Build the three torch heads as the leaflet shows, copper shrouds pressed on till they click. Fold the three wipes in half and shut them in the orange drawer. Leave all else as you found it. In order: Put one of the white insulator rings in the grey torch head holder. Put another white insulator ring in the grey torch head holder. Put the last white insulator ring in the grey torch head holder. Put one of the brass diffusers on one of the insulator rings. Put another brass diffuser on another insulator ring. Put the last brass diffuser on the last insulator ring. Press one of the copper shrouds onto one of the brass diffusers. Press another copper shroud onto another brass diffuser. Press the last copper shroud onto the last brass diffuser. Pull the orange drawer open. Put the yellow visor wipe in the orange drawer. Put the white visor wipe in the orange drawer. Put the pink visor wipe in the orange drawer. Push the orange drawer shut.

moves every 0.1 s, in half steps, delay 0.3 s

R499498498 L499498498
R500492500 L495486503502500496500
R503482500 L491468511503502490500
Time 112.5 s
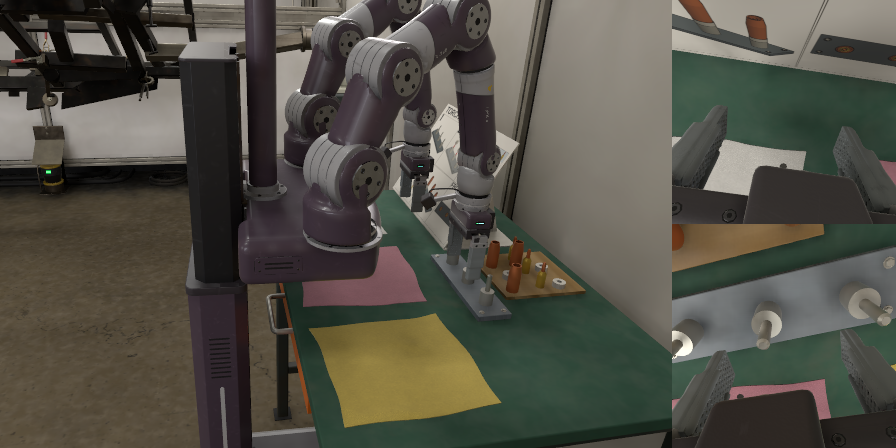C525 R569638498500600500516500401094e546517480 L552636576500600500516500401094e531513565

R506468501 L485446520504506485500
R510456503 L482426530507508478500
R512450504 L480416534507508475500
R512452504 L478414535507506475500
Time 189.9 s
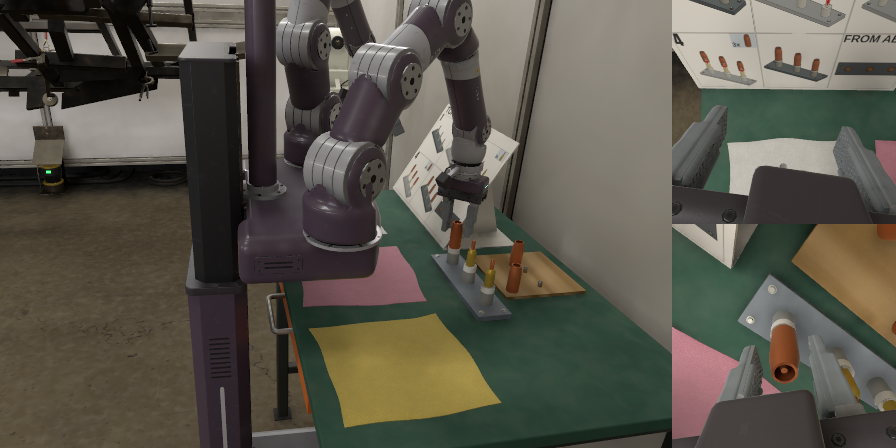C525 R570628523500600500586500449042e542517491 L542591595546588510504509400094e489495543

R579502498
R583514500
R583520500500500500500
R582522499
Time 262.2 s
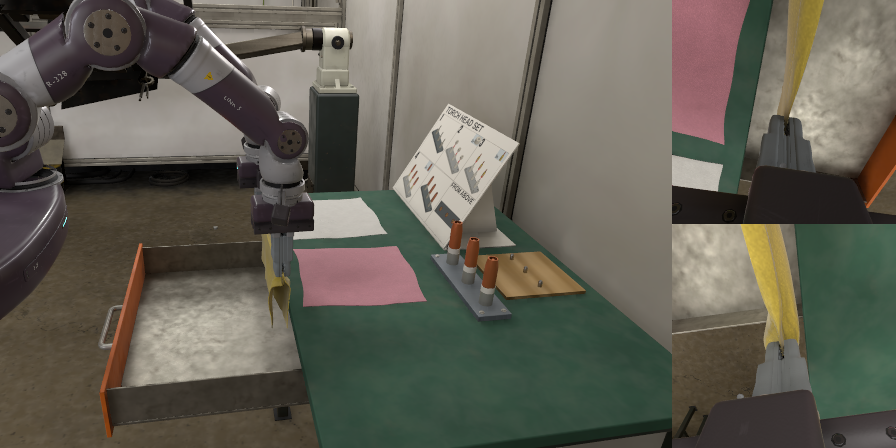C525 R480617449500600500597500525002e426521427 L466618496500600500403500476003e410518497

hold
hold
R497506500 L497506500
R497516500500502500500 L500516500500502500500
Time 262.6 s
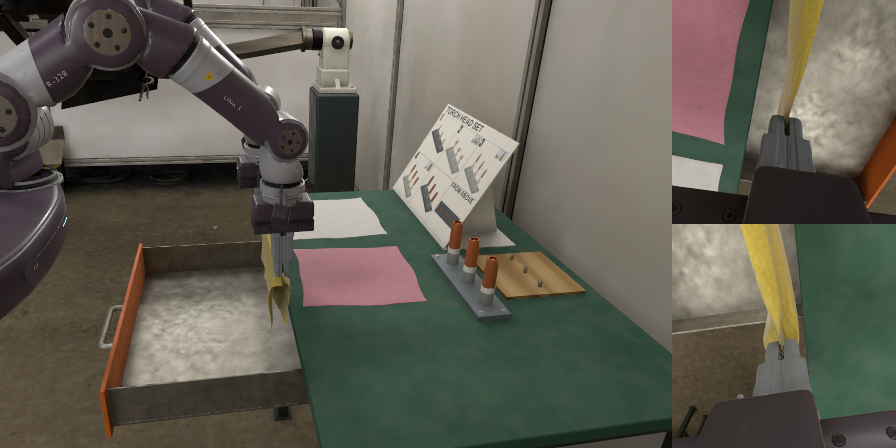C525 R480617449500600500597500525002e426521427 L466618496500600500403500476003e410518497

R494530499 L500530500
R494540499500504500500 L500542500500502500500
R493550497500504500500 L500550500500504500500
R493554497500504500500 L503554500
R493556497500504500500 L500556500500504497500
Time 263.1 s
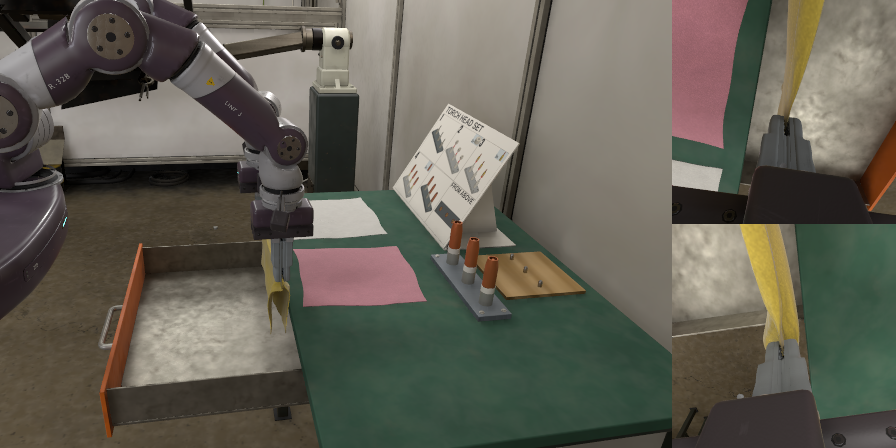C525 R479620449500600500597500524002e427522428 L466621496500600500403500476003e412520497

R494556499500504497500 L500556500500504497500
R494556499 L500556500500504500500
R497554500 L499554498
R497548500500500500500 L499548498
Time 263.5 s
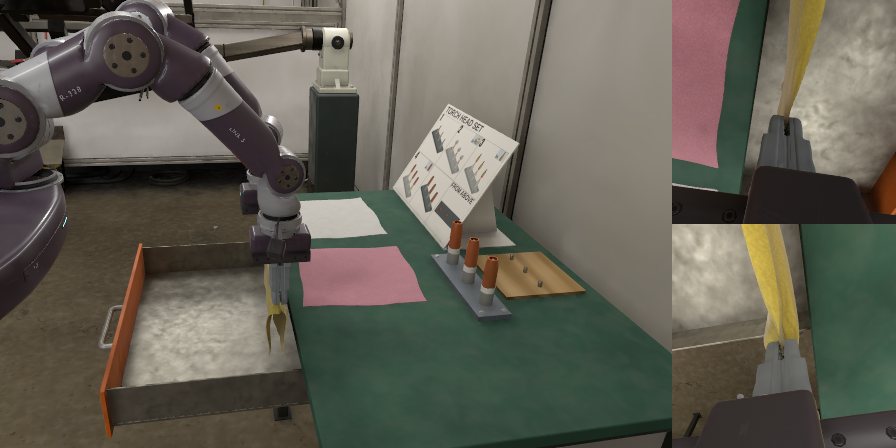C525 R478632449499600500598501521002e431528429 L467633496500600500402500479003e417526497

R500540500 L497542500
R496532498 L496534501
R492530499 L492528499
R489526498 L489526498
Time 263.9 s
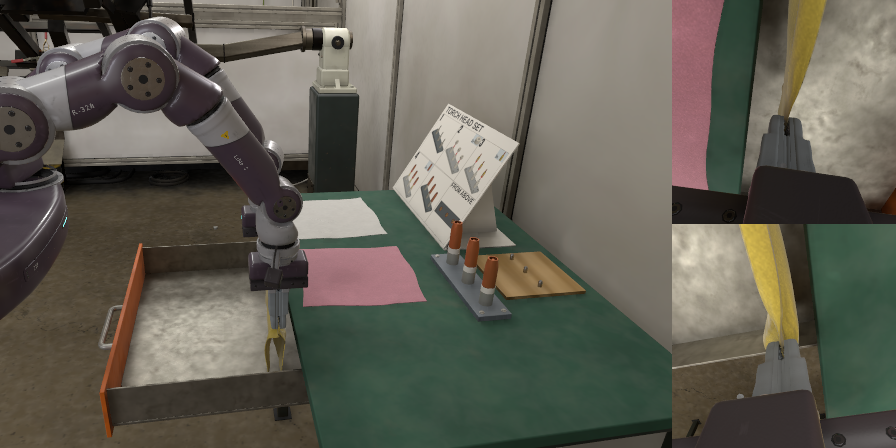C525 R478644449500600500598500520002e434535431 L467645496499600500402499480003e421534497

R486526498 L485526496
R483526497 L485526496
R480526497 L482526495
R477524494 L478526496
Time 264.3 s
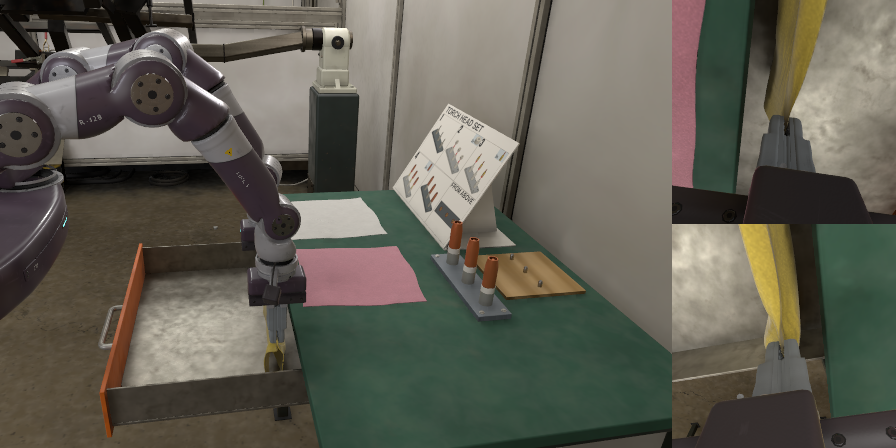C525 R477651448500600500598500520002e436539431 L466652496500600500402500480003e423538497

R474524494 L474524494
R472522495 L474522494
R469524495 L471524493
R469524495 L469526495
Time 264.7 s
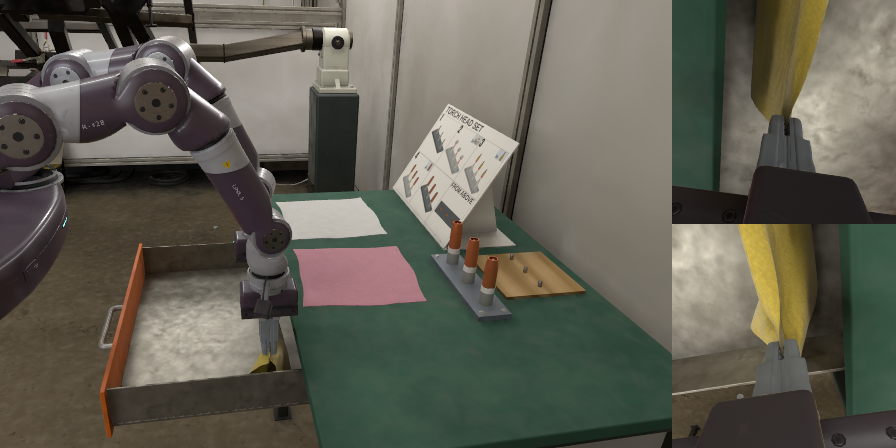C525 R473657448500600500598500520002e437542432 L462658495500600500402500480003e424541497

R469526495 L468526493
R468526493 L467526491
R468526493 L468526493
R465526492 L465528492
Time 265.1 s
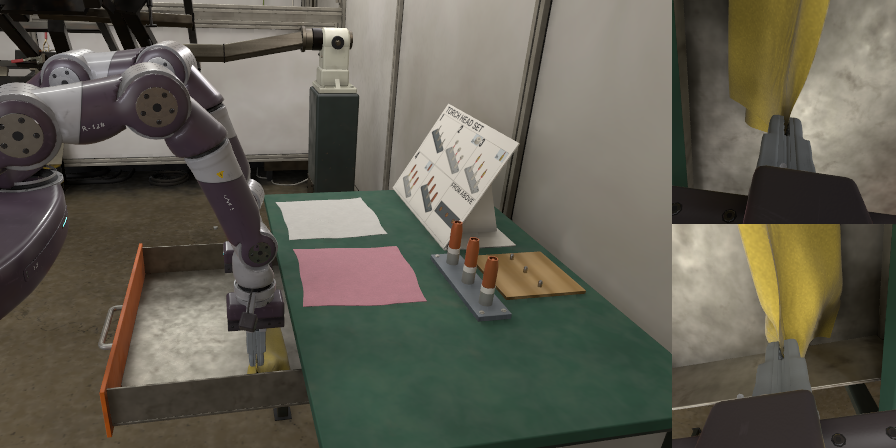C525 R468662446500600500598500520002e437544433 L457663494500600500402500480003e425543496

R468526493 L468526493
R469524495 L471524493
R472522495 L472522495499500498500
R474520494 L475520496
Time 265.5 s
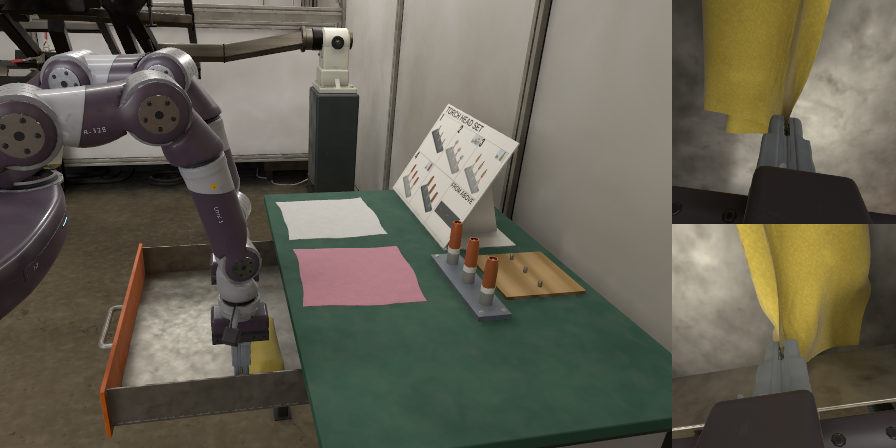C525 R461668445500600500598500520002e437546434 L450669493500600500402500480003e425546494

R477518494 L478518496
R480514497 L482514495
R486508498 L485508496
R492504499 L490504497
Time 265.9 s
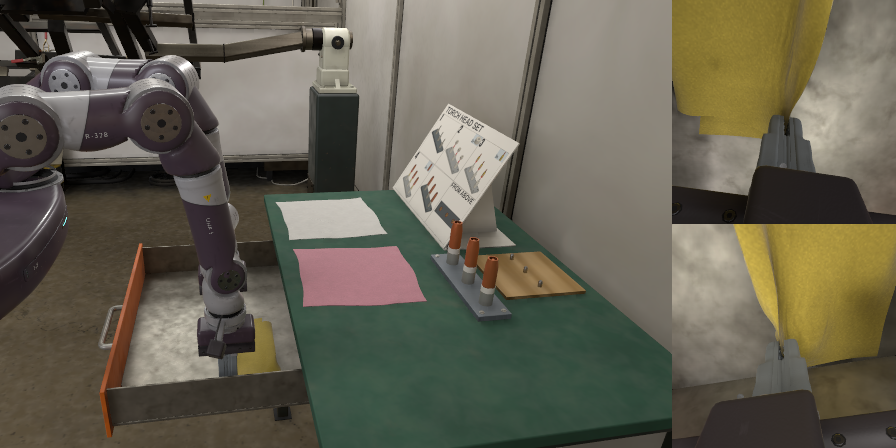C525 R455673444500600500598500520002e437549435 L444674492501600500402501480003e425549494

hold
hold
hold
hold
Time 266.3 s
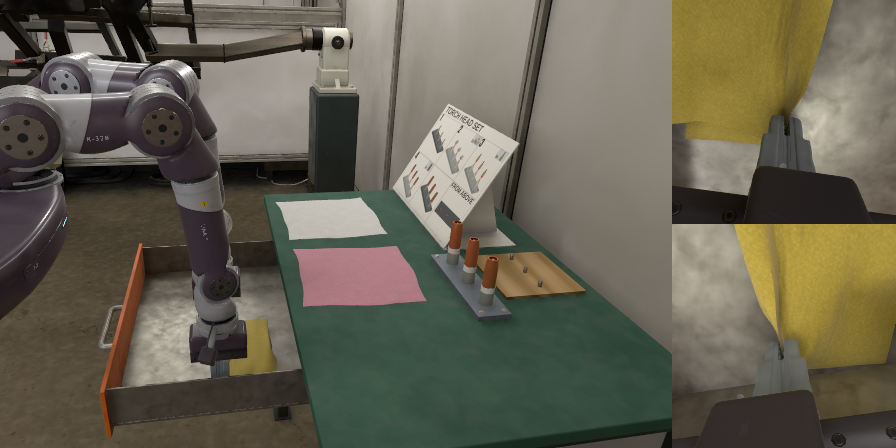C525 R453676443500600500598500520003e437551436 L442677491501600500402501480003e426551493

hold
R500498500
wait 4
R496498498500500500511 L496498501500500500511
R492498499500500500521 L492498499500500500521
R486498498 L486498498
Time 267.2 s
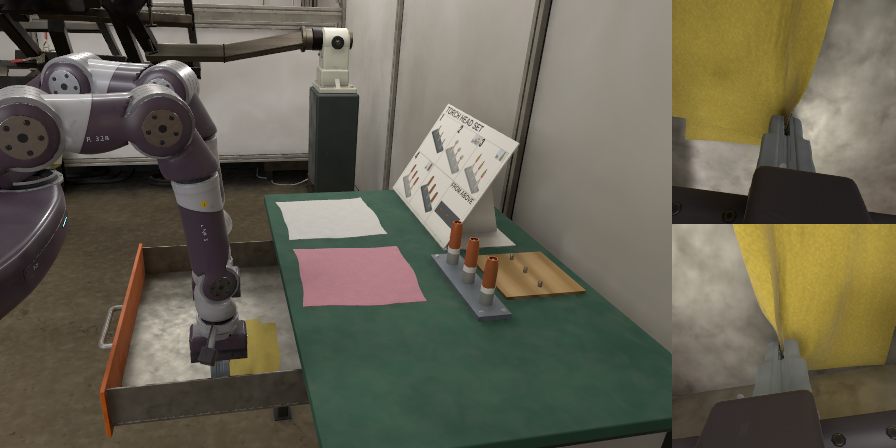C525 R453676443500600500598500520003e437551436 L442677491501600500402501480003e426551493

R480498497500500500504 L479498495500500500525
R475498496 L475498493
R471496493 L471496493
R471492493 L472492495
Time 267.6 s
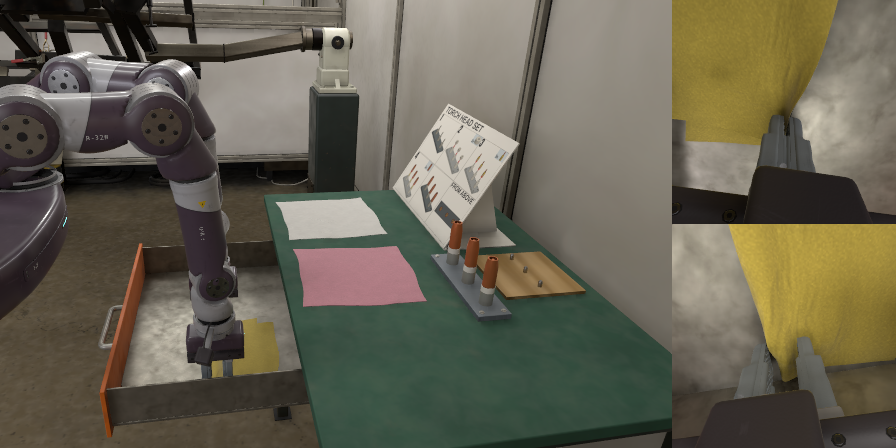C525 R451676443500600500598500520028e436551436 L440677491501600500402501480003e425551493

R475488496 L477488494
R480478497 L480478497
R489464498500500500512 L488464496500500500512
R500450500 L500450500
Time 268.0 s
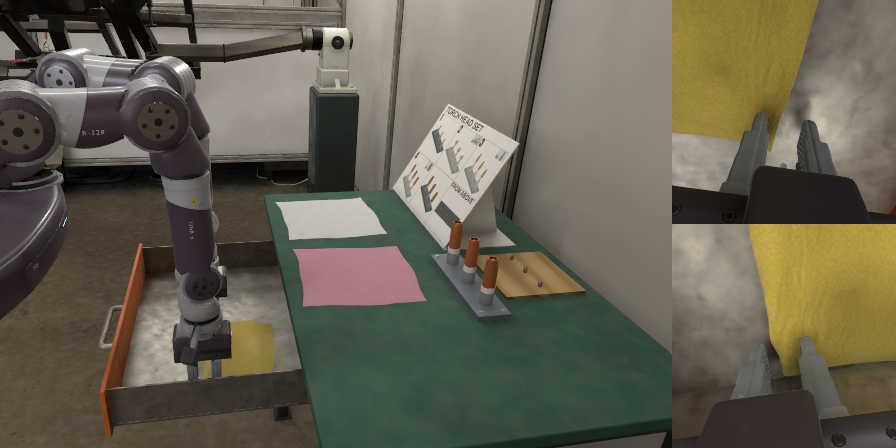C525 R445675442500600500598500520028e435549436 L435676489501600500402501480028e424549491

R511438502500500500511 L512438504500500500511
R522432504 L521432505
R525430504500500500510 L523432506501500502510
R523436506 L522436507
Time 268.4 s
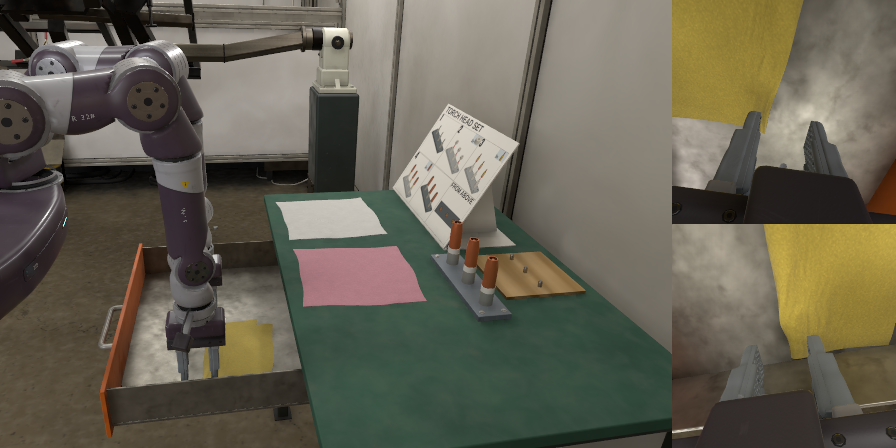C525 R444666442500600500598500520050e433542436 L433667489501600500402501480050e422542491

R517446503 L516446506
R508468501 L508468501
R503488500 L503488500
hold
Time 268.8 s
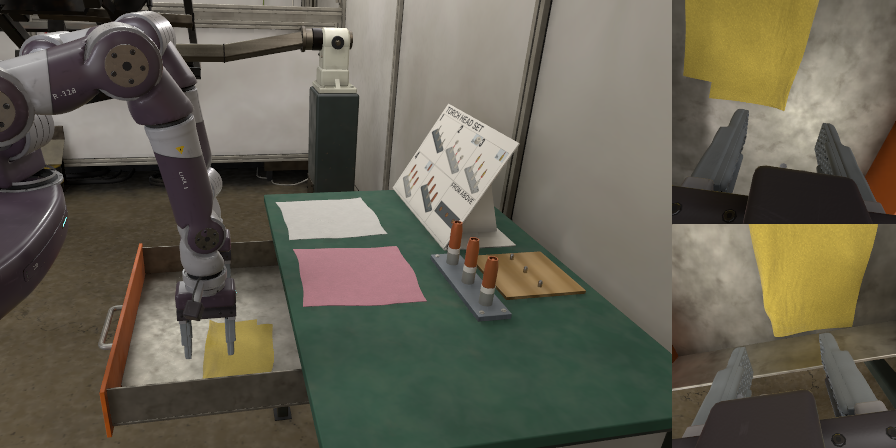C525 R449653443501600500598499520060e428531432 L438654490500600500402501480060e417531493

hold
hold
hold
L508512497500500500486
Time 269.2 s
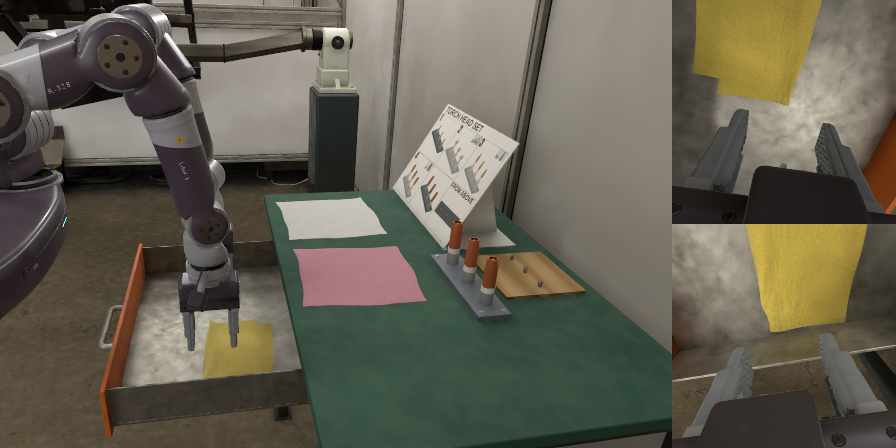C525 R450650443500600500598500520060e427528432 L439651490500600500402500480060e415528493

L519526496500500500460
L528540495
L534550493499500498488
L531556493
L524560496
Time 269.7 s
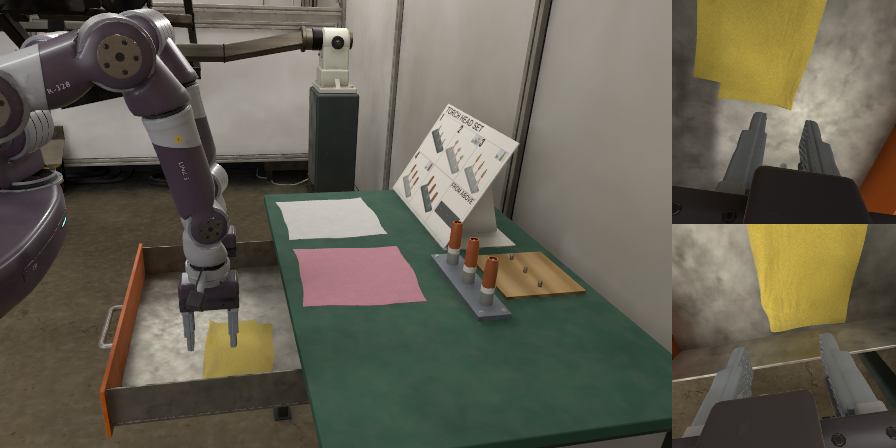C525 R450650443500600500598500520060e427528432 L441654490500600500402500480020e417531493

L515564497
L507564500
L503552500
L500536500
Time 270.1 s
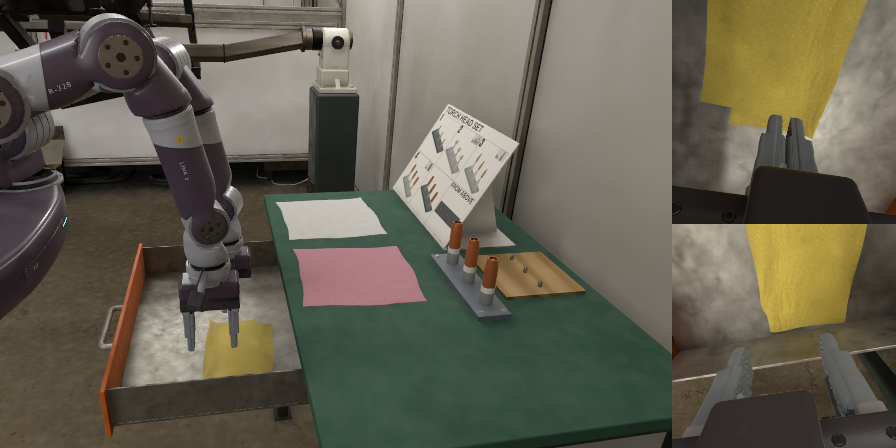C525 R450650443500600500598500520060e427528432 L448666489500600500402500480006e423543492

L497516500
L497504500
hold
hold
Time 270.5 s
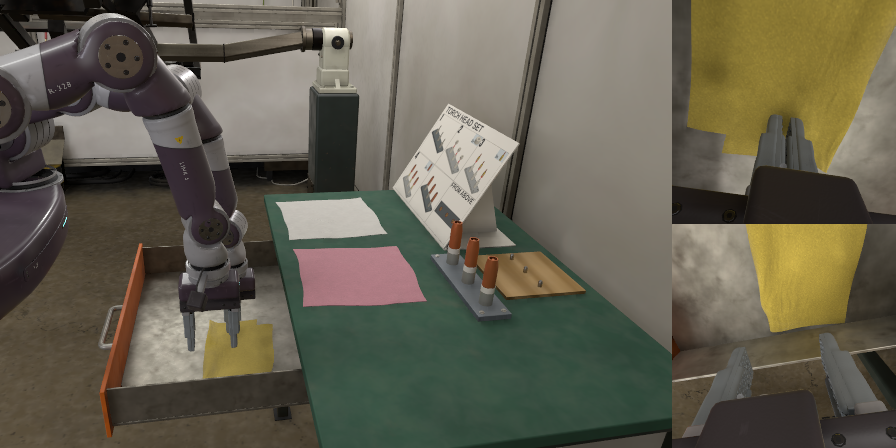C525 R450650443500600500598500520060e427528432 L449677489500600500402500480006e427553492

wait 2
L500500500
hold
L497500500
L497500500
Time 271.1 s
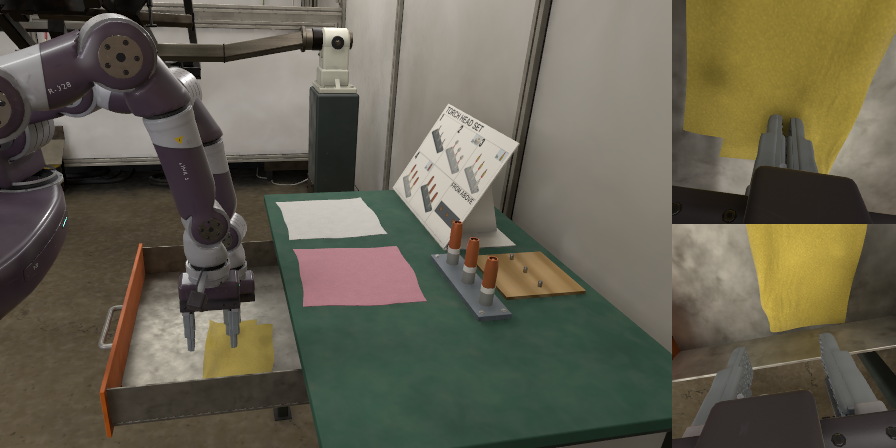C525 R450650443500600500598500520060e427528432 L449678489500600500402500480006e427554492

L497500500
L496500501
L490502500
L487500499
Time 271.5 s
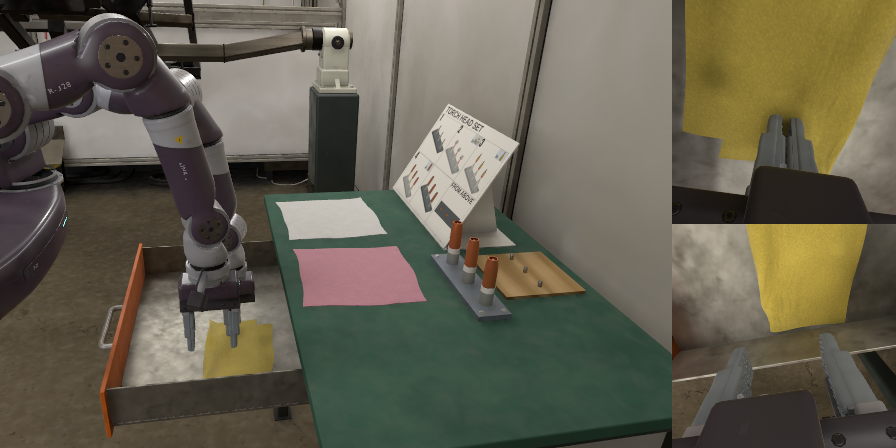C525 R450650443500600500598500520060e427528432 L449678489501600500402500480006e427554492

L486500500
L484500501
L484500501
L483500500
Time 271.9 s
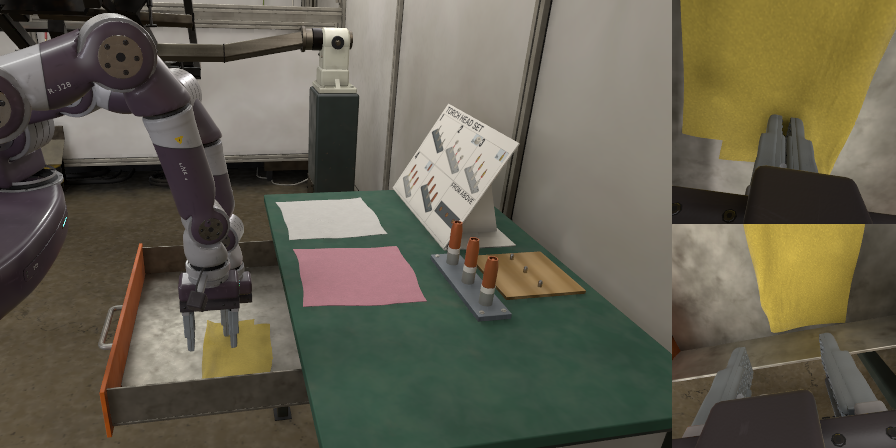C525 R450650443500600500598500520060e427528432 L447679489501600500402501480006e427554492

L483500500
L483500500
L484500501
L487500502
